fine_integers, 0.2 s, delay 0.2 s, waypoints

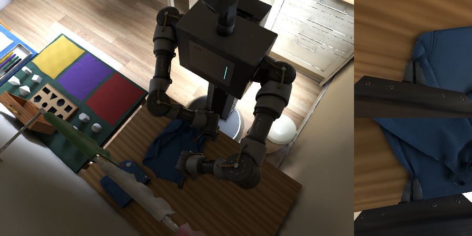R 293 121 795, -5 -1 -100, -1 -100 1, 3. L 515 152 796, 0 0 -100, -1 -100 0, 4. Base. Camera 618 267 1949, -25 -28 -93, -60 79 -8
29317,12132,79481,31266,-96,-800,313,51516,15237,79633,31387,-143,-12,378,0,0,0

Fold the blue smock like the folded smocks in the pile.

29288,10559,82405,33078,-127,-609,161,51439,13458,83305,31336,-121,43,0,7,0,-7
